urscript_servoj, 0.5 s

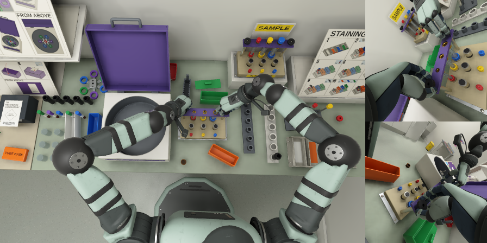R joints 126 22 40 85 13 -56 -105, 502 -81 144, -1 -1 -100, -29 96 -1, 20, tips 13 22 104, 20 54 105, 6 55 105, -8 36 46. L joints 136 29 45 116 31 1 -38, 499 86 144, -1 -1 -100, -84 54 0, 19, tips 14 -23 104, 20 -54 105, 5 -55 105, -8 -36 47. Torso joints 666. Base. Camera 228 81 1036, 25 1 -97, 4 -100 0
servoj([2.1921, 0.3876, 0.6931, 1.4805, 0.2234, -0.9859, -1.8304]) # right
rq_move(193) # right
set_thumb([0.013, 0.022, 0.104]) # right
set_index([0.020, 0.054, 0.105]) # right
set_middle([0.006, 0.055, 0.105]) # right
set_ring([-0.008, 0.036, 0.046]) # right
servoj([2.3736, 0.5091, 0.7814, 2.0209, 0.5417, 0.0138, -0.6615]) # left
rq_move(194) # left
set_thumb([0.014, -0.023, 0.104]) # left
set_index([0.020, -0.054, 0.105]) # left
set_middle([0.005, -0.055, 0.105]) # left
set_ring([-0.008, -0.036, 0.047]) # left
set_torso([0.666])
set_base([0.000, 0.000, 0.0000])

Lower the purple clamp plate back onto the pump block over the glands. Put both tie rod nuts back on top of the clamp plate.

servoj([2.2979, 0.5681, 0.8309, 1.9309, 0.4922, -0.1427, -0.9889]) # right
rq_move(240) # right
set_thumb([0.014, 0.036, 0.101]) # right
set_index([0.019, 0.047, 0.103]) # right
set_middle([0.005, 0.047, 0.103]) # right
set_ring([-0.008, 0.036, 0.047]) # right
servoj([2.2523, 0.4742, 0.6818, 1.6424, 0.2083, -0.7547, -1.5998]) # left
rq_move(241) # left
set_thumb([0.014, -0.037, 0.101]) # left
set_index([0.019, -0.048, 0.103]) # left
set_middle([0.005, -0.046, 0.102]) # left
set_ring([-0.008, -0.035, 0.047]) # left
set_base([0.000, 0.000, -0.0001])
